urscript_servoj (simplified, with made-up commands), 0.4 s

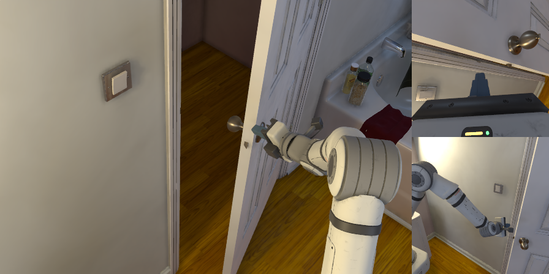R joints 63 29 111 -65 -43 -77, 475 -513 1123, 86 -33 -38, -48 -28 -83, 0. Torso joints 570. Camera 121 337 2016, 36 -60 -72, -83 -56 5
servoj([1.1012, 0.5097, 1.9458, -1.1339, -0.7518, -1.3472])
rq_move(255)
set_torso([0.570])

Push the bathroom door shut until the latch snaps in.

servoj([1.1874, 0.6813, 1.7270, -1.2461, -0.7326, -0.9502])
rq_move(254)
